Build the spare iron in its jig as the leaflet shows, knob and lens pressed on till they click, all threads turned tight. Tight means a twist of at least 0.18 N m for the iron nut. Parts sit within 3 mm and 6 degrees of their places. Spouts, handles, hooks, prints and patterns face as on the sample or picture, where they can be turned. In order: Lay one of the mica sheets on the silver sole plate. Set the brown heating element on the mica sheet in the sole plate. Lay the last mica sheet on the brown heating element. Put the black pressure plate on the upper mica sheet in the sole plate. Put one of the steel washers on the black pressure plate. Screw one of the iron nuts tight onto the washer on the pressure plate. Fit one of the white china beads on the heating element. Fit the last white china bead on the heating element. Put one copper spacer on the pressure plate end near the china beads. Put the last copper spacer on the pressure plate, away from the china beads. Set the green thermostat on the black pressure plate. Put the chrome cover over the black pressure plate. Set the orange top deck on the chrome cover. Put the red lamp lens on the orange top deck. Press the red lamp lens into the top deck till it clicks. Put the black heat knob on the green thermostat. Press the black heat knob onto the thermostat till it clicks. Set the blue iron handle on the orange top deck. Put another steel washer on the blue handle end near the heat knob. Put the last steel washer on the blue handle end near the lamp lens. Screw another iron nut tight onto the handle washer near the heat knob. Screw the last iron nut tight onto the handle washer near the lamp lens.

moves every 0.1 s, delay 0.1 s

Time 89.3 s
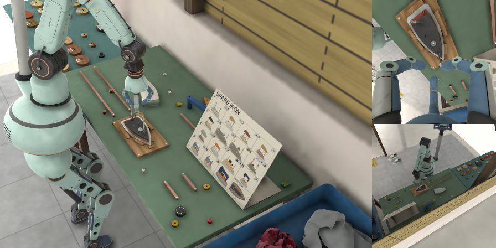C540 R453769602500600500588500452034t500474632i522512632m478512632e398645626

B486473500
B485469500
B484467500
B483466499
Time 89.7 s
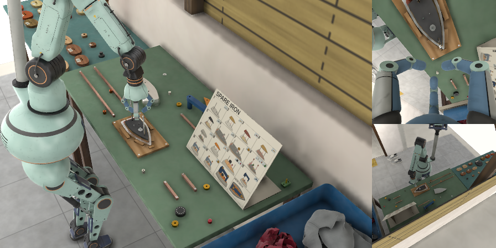C540 R454769589500600500588500452034t500474632i522512632m478512632e398645615

B482465499
B481464500
B481463500
B482464500
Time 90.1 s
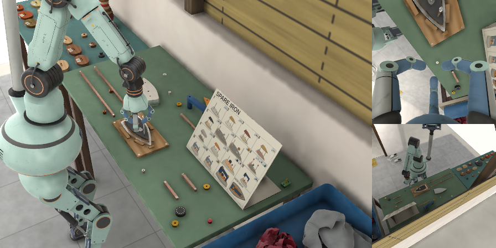C540 R455769572500600500587500452034t500474632i522512632m478512632e399645598

B483466500
B484468500
B485471500
B487474500
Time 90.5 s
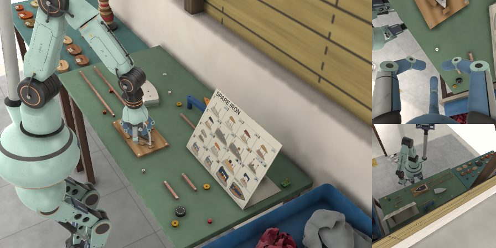C540 R456769555500600500587500451034t500474632i522512632m478512632e401645581

B489478500
B491482499
B493487499
B496492500
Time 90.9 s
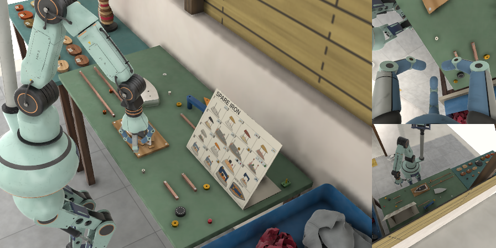C540 R457769544500600500587500451034t500474632i522512632m478512632e401645570

hold
hold
hold
hold
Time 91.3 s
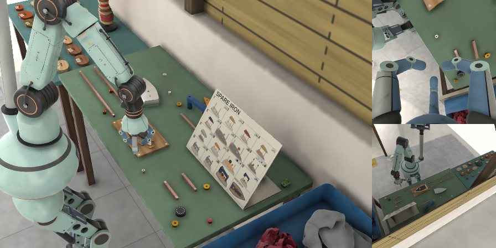C540 R457769544500600500587500451034t500474632i522512632m478512632e401645568

R500500499
hold
hold
R504499494
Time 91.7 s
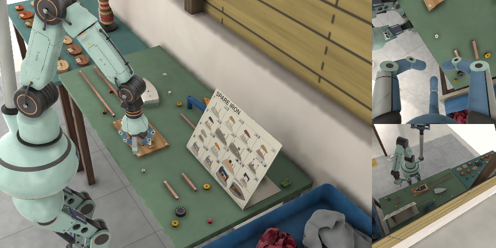C540 R457769543500600500587500451034t500474632i522512632m478512632e401645568

R509499486
R516506475
R522514466500501500500
R525519461
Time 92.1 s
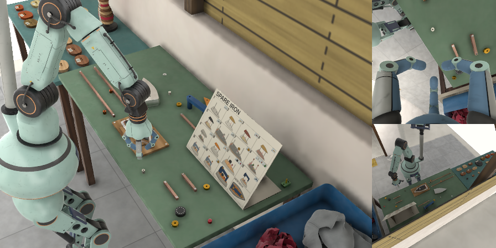C540 R462771535500600500587500451034t500474632i522512632m478512632e406647565

R526521460500501500500
R526522460
R526523460499501499500
R525522461499501499500
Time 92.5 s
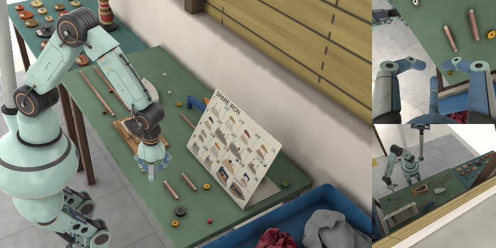C540 R474780518499600501587501450034t500474632i522512632m478512632e420656553

R524523461
R523523463
R524523464499501499500
R522524467
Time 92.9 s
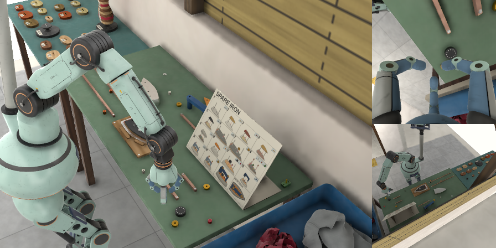C540 R484790501499600501586501449034t500474632i522512632m478512632e431669541

R519525471
R513521480
R508516489500501500500
R503508496
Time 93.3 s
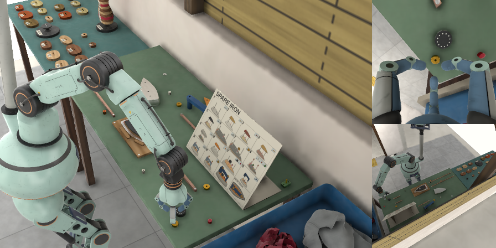C540 R492800490499600501585501448034t500474632i522512632m478512632e438684531

R501503499
R500500500
hold
R500500500
R500504500
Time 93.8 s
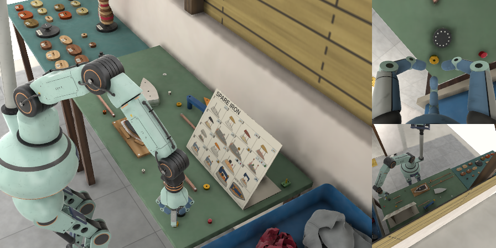C540 R492801490499600501585501448034t500474632i522512632m478512632e439684531

R500509501
R500514501
R500517500
R500516500
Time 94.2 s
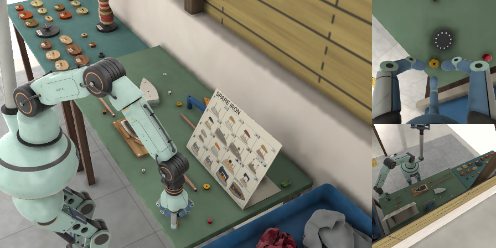C540 R492806490499600501585501448034t500474632i522512632m478512632e440687530

R500514500499500499500
R500511500
R500509500
R500505500
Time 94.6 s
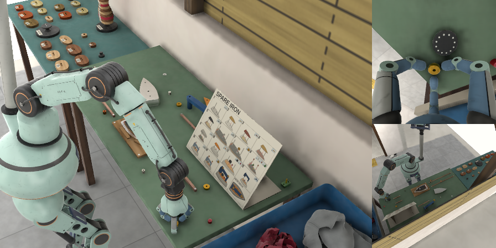C540 R492811490500600500585500448034t500474632i522512632m478512632e441690529

hold
hold
Rt500506500i496498500m504498500
hold
hold
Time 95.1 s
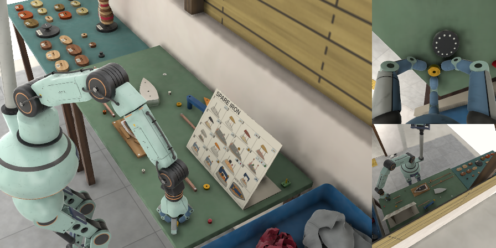C540 R492812490500600500585500448030t500477632i520512632m480512632e442691529

Rt500503500i496498500m504498500
Rt500503500i496498500m504498500
Ri496498500m504498500
Rt500499500i500499500m501500500
Rt500501499i497498498m503498498
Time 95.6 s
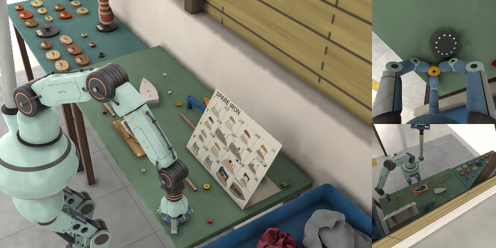C540 R492812490500600500585500448022t500481633i516510633m483510633e442691529

Rt500503498i494497496m506496496
Rt500505497i493496495m507496495
R500499500i493497496
R500496500
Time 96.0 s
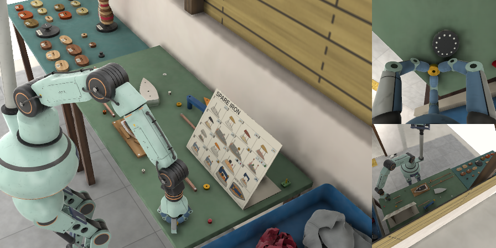C540 R492812490500600500585500448021t500481632i516509632m484509632e442691529

R500491501i494497497
R499482504
R497475510
R492474524500499500500
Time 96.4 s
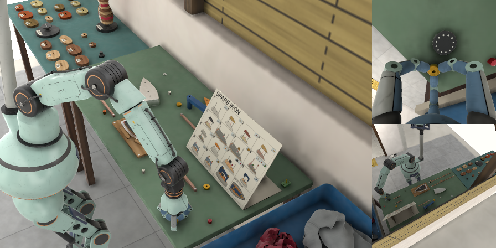C540 R492808490500600500585500448020t500482632i516509632m484509632e440688530

R487477537
R485480545500499500500
R485483547
R484485547500499501500
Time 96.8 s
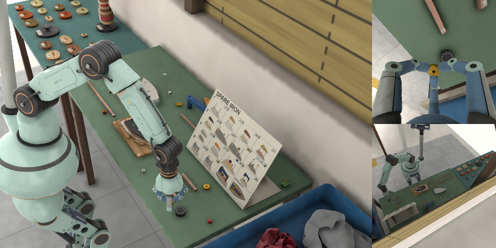C540 R487798505501600499586499449020t500482632i516509632m484509632e436674540

R484485547
R485485546500499500500
R484485547
R484486547
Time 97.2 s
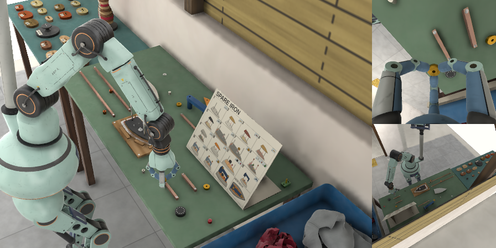C540 R480791525501600498587498450020t500482632i516509632m484509632e429663553

R485486547500499500500
R485486547
R484485546
R484485546501499500500
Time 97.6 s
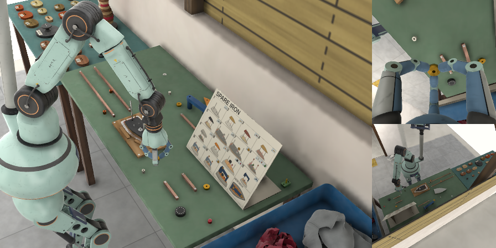C540 R473785546501600498587498451020t500482632i516509632m484509632e421655565

R485486546
R485486547500499501500
R485486548
R485486547500499500500
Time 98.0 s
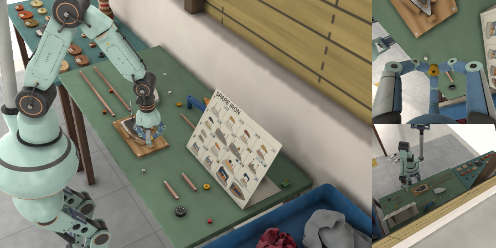C540 R466779566501600497588497452020t500482632i516509632m484509632e410649574

R484485547
R485485546501499500500
R484487547
R485492546500499500500
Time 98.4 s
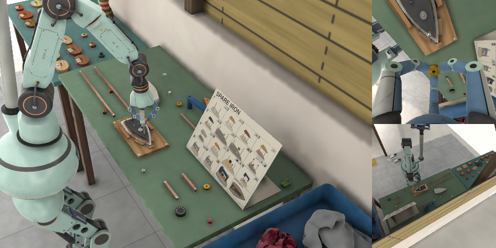C540 R459772587502600496588497453020t500482632i516509632m484509632e401645580

R486499544
R489513535
R493528523
R497537511
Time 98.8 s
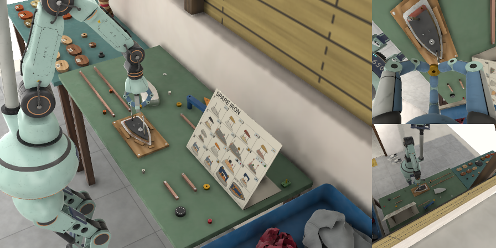C540 R453772605503600496589496454020t500482632i516509632m484509632e399645585

R499539504
R500539501t500503498m505496497
R500536500
R500529499
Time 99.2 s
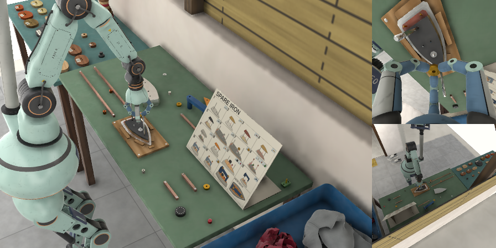C540 R452789608502600496589497454020t500482632i516509632m484509632e411652591

R500520499
R500511500
hold
hold
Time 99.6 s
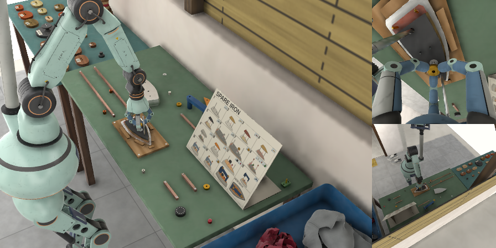C540 R452799608502600496589497454020t500481632i515508632m484508632e418657595

hold
R500502500500499500500
R501504500
R501504500
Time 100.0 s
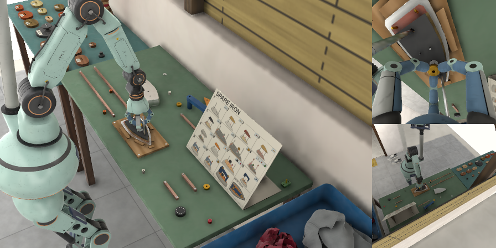C540 R453799608502600496589497455020t500481632i515508632m484508632e419658595

R500504500
R500504500
R500504500
hold
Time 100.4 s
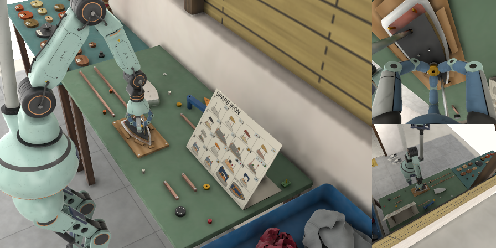C540 R453801608502600496589497455020t500481632i515508632m484508632e420659595

hold
hold
R500502500
R500504500
hold
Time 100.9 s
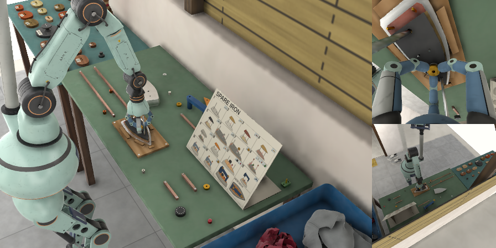C540 R453802608502600496589497455020t500481632i515508632m484508632e420659596

Rm507497496
hold
hold
R499500500500523499500t500507496i490494493m511494492
R499499501500545497500t500511494i485492489m516491488
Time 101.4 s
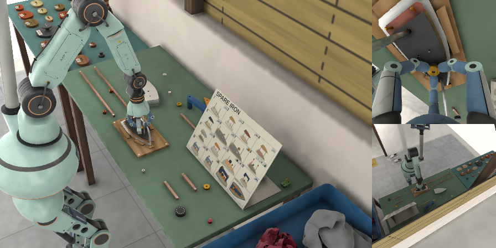C540 R453802608502600496587496451020t500481631i515508632m484509632e421660596

R499499501500552497500i485492488
R499499501501554497500t500510494
R500500500501554497500t500509494
R500499500502551497500t500508495i486492490m514491490
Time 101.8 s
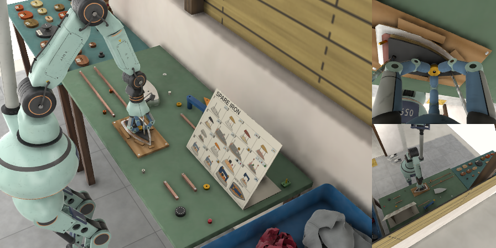C540 R453802608503600494526494404019t500483631i516509632m484509632e421660597

R500499501502531498500t500508495i486493490m513492490
R500499501501512499500
Rt500507495i487494490m512492491
Rt500507496i487494491
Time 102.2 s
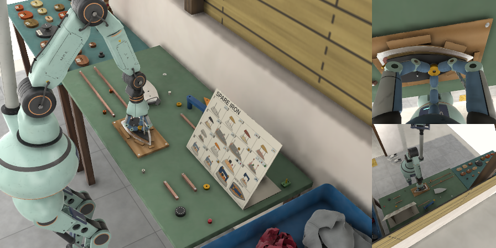C540 R452802608503600495487495401019t500483631i516508632m485509632e421660596

Rt500505497i490496493m509494494
R500500501500498500500t500502499i496498498m503498498
R500500501499494501500t500499500i501500500m499500500
R500499500499474501500t500497500i502501500m498501500
R500500500499453502500
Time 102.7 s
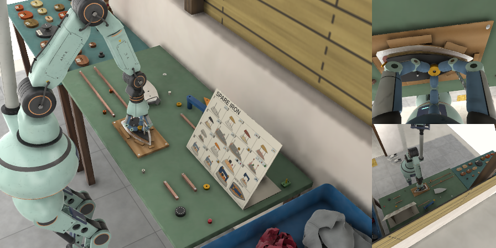C540 R452802608502600494496495400022t500482632i517509633m483510632e421660597

R500500500498444503500
R500500500498442503500
R500500500498442503500
R500500500498446503500
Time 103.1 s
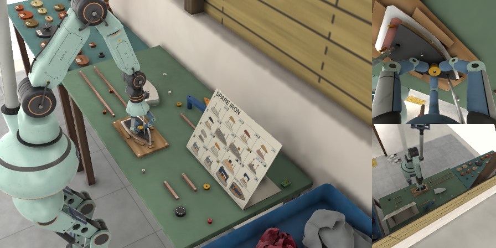C540 R452802608503600495572494431025t500480631i518510632m482510632e420660597

R500500500499467502500
hold
hold
R500500500500500500500
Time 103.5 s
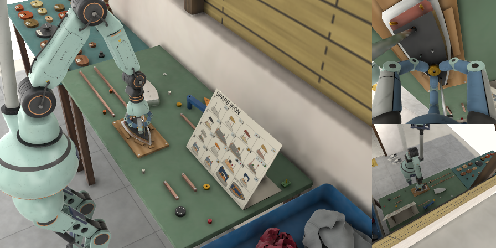C540 R452802608503600495593495465025t500480631i518510632m482510632e420660596

Rt500504501i496499500m500501500
R500500500500501500500t500503500i495498498m504498498
R500501500500506500500t500507497i490495494m510494494
R500501500501526499500t500510493i485492488m516491489
R500500500502546498500i486493490m514492491
R500500500502556497500t500507496i488495492m511494494
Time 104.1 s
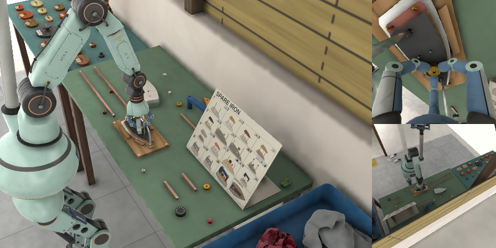C540 R453802608503600495586495449020t500483631i516508632m484509631e421660597

R500500500501557497500t500508495i486494490m512493492
R500500500502558497500t500507495i487494491m511493493
R500500500502554497500t500506496i488495492m510493494
R500500500501534498500t500507495i486494490m511492492
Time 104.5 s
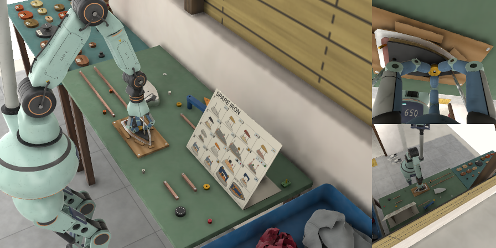C540 R453802608503600495508494400020t500483631i516508632m485510631e421660597

Rt500509494i485494489m512492491
Rt500508495i486494490m511492492
R500500501500500500500t500506497i488496493m508494495
hold
Rt500504497i491497494m506495496
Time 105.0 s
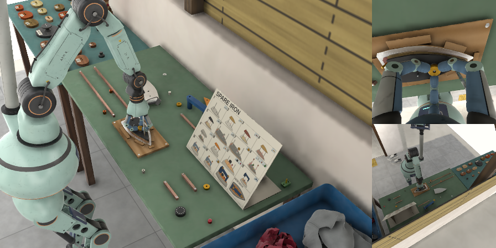C540 R453802608502600494488495401020t500483631i516508632m485510631e421660597

R500500500500499499500t500501499i497499498m502498499
R500500500500494500500t500499500i501500500m499500500
R500500501499474501500t500498500i502501500m499501500
R500500500499454502500
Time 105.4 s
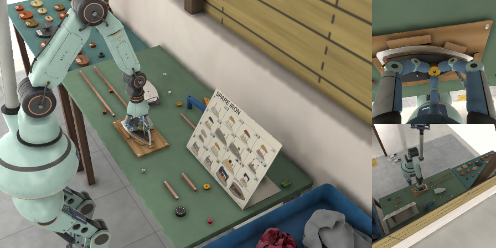C540 R453802608503600495492495400021t500482631i517508632m484510631e421660597

R500500500499444503500
R500500500498442503500
R500500500498442503500
R500500500498446503500
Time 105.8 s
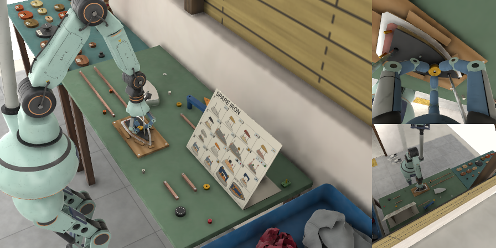C540 R452802608503600495563494423024t500481631i518509632m483511631e420660597

R500500500499466502500
R500500500500488501500
Rm501500499
hold
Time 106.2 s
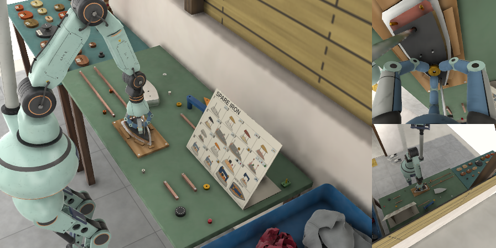C540 R452802608503600495593495465024t500481631i518509632m482510631e420660596

Rt500502501i496499500m499501501
R500500501500501500500t500503500i496499498m503498499
R500501501500506500500t500507497i490496494m509495495
R500501500501526499500t500508495i489494492m512493493
R500500500501546497500i490495494
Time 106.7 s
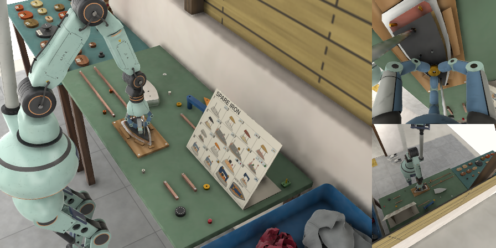C540 R452802608503600495592496461021t500483631i516508631m483510631e421660597

R500500500501556497500i489495493
R500500500502558497500t500508495i487494492m512492492
R500500500502558497500t500509494i485493490m514491491
R500500500502553497500t500508495i487494491m512492492
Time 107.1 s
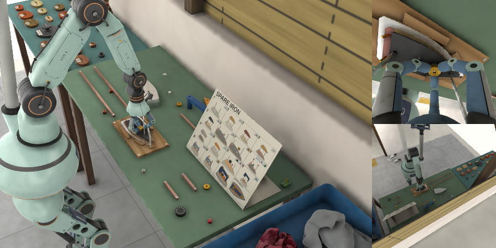C540 R453802608503600494538494408020t500484631i516508631m484510631e421660597

R500500500501534498500t500509494i485493489m513491491
Rt500510493i484493488m514490490
R499500500500502500500t500508494i486494490m512492492
Rt500506495i488496492m509493494
